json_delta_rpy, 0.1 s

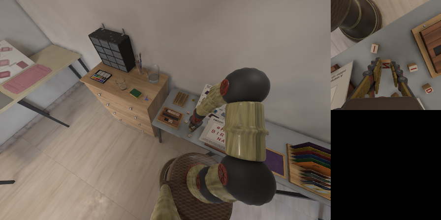R 411 13 59, 0 -1 -100, 72 70 0, 25. Base. Camera 43 199 960, 50 6 -86, 12 -99 0

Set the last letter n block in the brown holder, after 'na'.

{"arm": {"position": {"x": 6.2, "y": 17.7, "z": 5.9}, "rotation": {"roll": 0.3, "pitch": 0.0, "yaw": -5.1}, "grip": 0.15}}
